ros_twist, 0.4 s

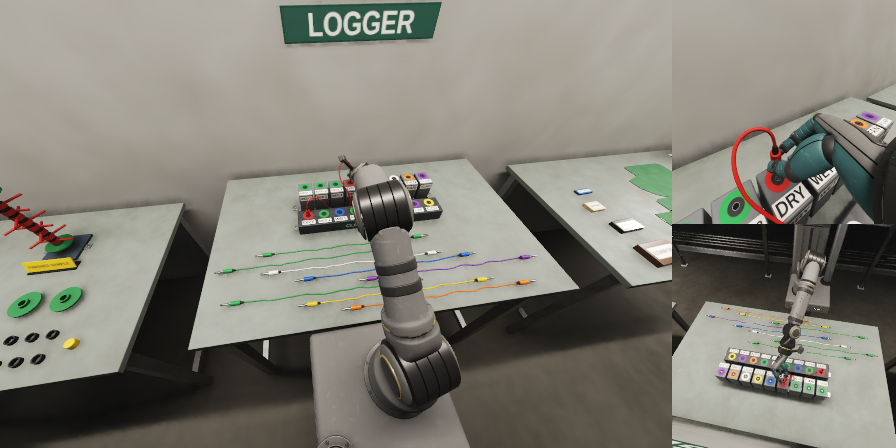R 703 -24 998, 58 40 -71, 57 -82 0, 3, tips 13 28 105, 14 49 107, 6 37 55. Base. Camera 16 147 1545, 63 -10 -77, -16 -99 0

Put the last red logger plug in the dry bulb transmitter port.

twist: {linear: {x: 0.000, y: 0.001, z: -0.002}, angular: {x: 0.00, y: 0.00, z: 0.00}}
gripper: {position: 0.000}
thumb: {thumb_x: 0.000, thumb_y: 0.000, thumb_z: 0.000}
index: {index_x: 0.000, index_y: 0.000, index_z: 0.000}
middle: {middle_x: 0.000, middle_y: 0.000, middle_z: 0.000}
cmd_vel: {linear: {x: 0.000, y: 0.000}, angular: {z: 0.000}}
